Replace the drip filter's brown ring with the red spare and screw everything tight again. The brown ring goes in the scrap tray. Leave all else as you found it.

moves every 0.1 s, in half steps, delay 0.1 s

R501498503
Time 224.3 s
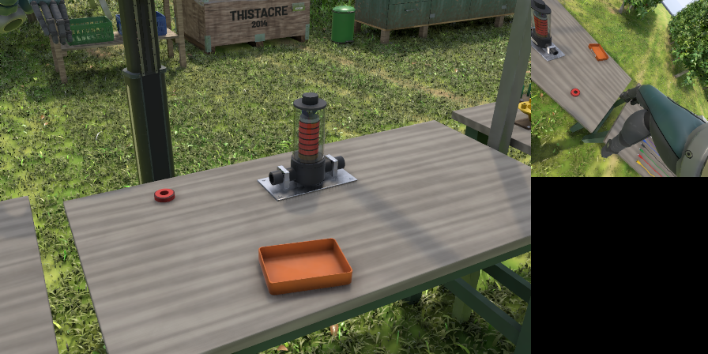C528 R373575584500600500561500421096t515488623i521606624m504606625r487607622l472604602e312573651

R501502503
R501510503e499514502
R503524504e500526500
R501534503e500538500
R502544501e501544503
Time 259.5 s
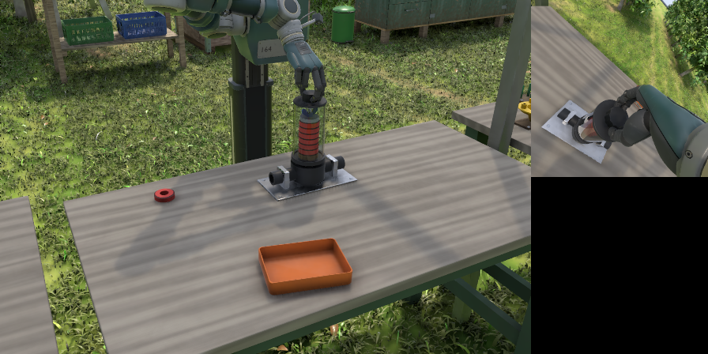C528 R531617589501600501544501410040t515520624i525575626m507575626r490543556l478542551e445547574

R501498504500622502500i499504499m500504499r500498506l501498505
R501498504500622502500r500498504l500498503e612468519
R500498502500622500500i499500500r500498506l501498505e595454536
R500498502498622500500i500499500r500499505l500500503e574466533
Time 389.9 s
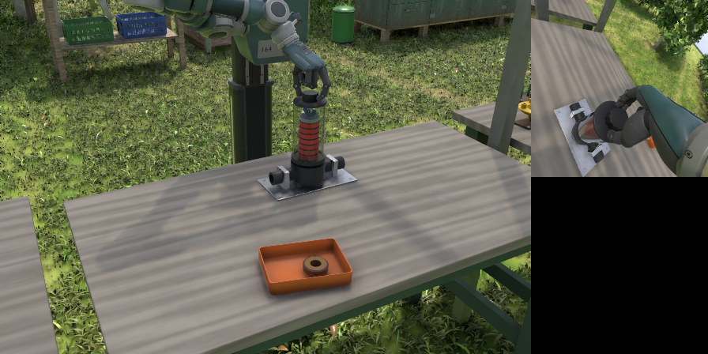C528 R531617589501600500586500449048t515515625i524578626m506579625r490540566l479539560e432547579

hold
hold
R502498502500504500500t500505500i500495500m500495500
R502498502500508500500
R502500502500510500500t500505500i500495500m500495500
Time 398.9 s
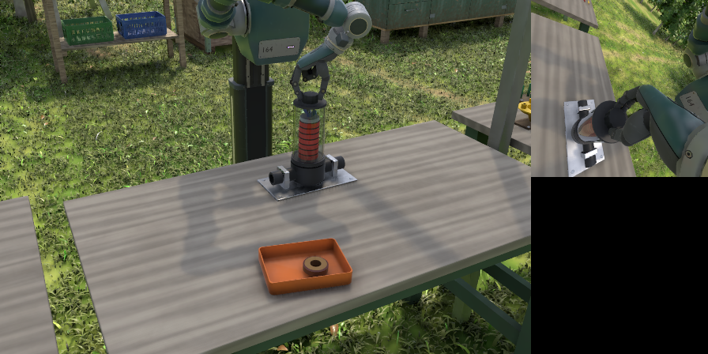C528 R532618589500600500406500534034t514521624i524571625m506570625r490541557l479541552e483539577

R498498502500620498500t504518496r500501499
R498498502502620498500t504521495i499492498m500493498r500502499
R498496502502620498500t505524494i499491498m500492497
R498496502500620498500i499490498m500491497
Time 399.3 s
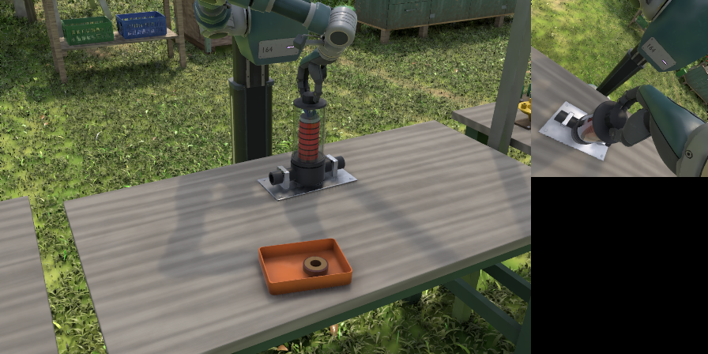C528 R531618589500600500465500594034t513521624i524571625m506571625r490543556l478541551e470541574

R498496502500620498500e402480518
R497498504500620498500t506523494
R497498504500622498500e398490528
R499496504500622498500t507521495m500491497
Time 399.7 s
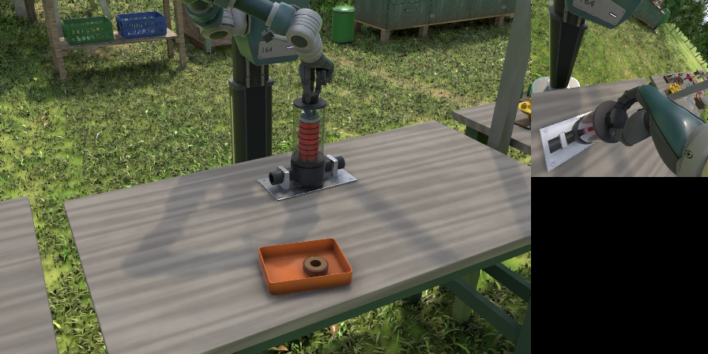C528 R531618589499600500550501587034t513522624i524572625m506571625r490543556l478541551e451537578

R499496504501608496500
R501496506501566496500
hold
R501496504498504500500t506519495
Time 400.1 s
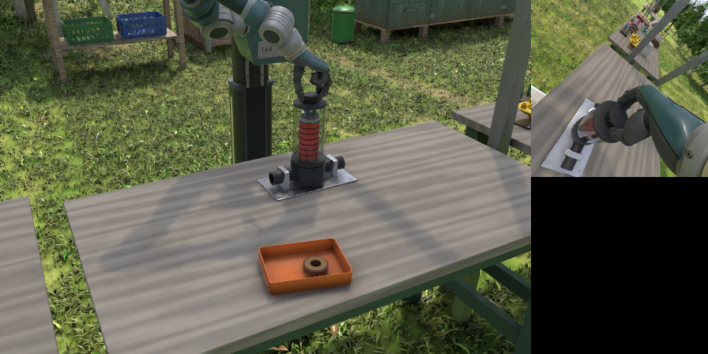C528 R531618589500600501591500541034t513523624i524572625m506571625r490543556l478541551e439530586

R501496506498500500500
Ri498490498
R499496506t504513497i499493498m500494498
R499496506498494498500t501504500i500498500m500498500e489516492
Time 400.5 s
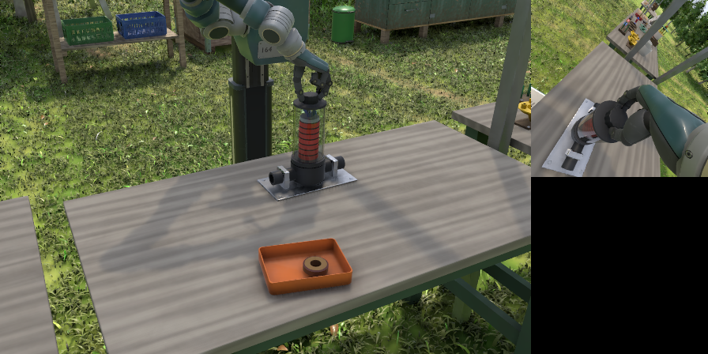C528 R531618589500600501591500540034t514522624i524572625m506571625r490543556l478541551e440529586

R501496506498480500500t500499500i500501500m500501500e485534479
R501498506498444500500t500499500i500501500m500501500
R499498504498408500500t500499500i500502500m500502500
R502500500498388500500t500498500i500503500m500502500
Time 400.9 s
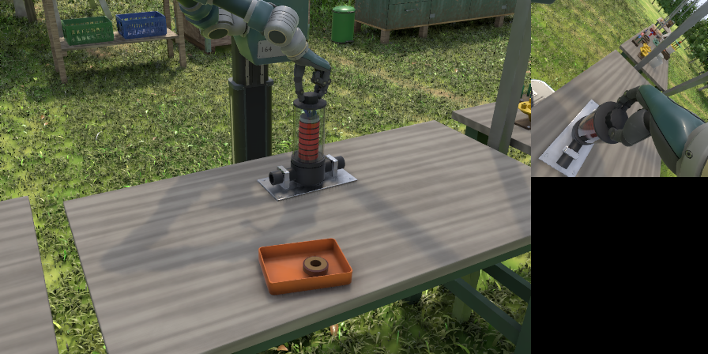C528 R531618589500600500577500564038t514520624i524573625m506573626r490543556l478541551e439535582

R502500502500382500500t500494500i500506500m500505500r500499502l500499501
R501500504500380500500t500495500i500504500m500505499r500498503l500499503
R499500504498380502500t501497500i500502500m500503499r500498506l500499503e599518480
R499500504498380502500r500499504l501499505
